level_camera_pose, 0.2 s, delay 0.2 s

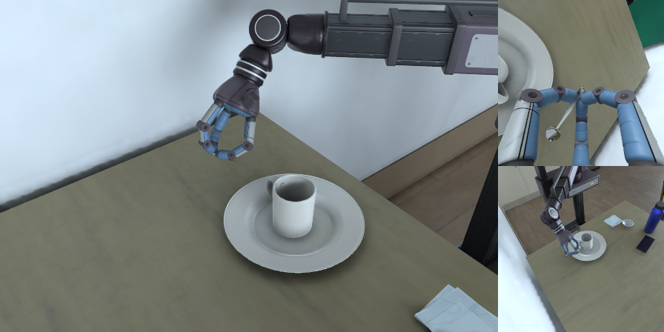R -75 560 745, -43 74 -51, -88 -22 43, 4, tips 0 -14 134, 7 4 133, -6 4 133. Camera 702, -1 62 78, 100 1 0
R481640436457574449412478543004t500500500i500500500m500500500

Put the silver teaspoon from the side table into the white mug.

R500626425448551432415469542000t500505497i495497497m504497497
